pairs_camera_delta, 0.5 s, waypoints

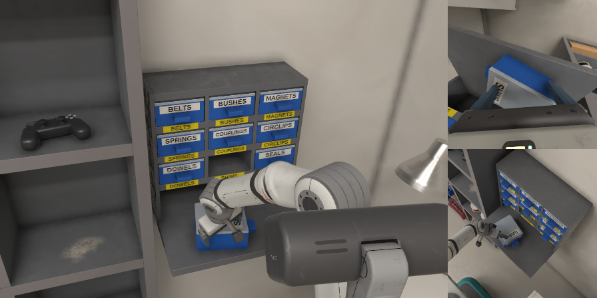R -4 232 1174, 5 53 84, -79 54 -30, 105. Base. Camera 868, 3 -86 -51

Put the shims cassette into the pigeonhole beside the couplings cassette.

position x=+23 y=-31 z=-2 rotation rx=-2.1 ry=-10.6 rz=+1.8 grip=-40 | base forward=+0 left=+0 turn_left=+0.0
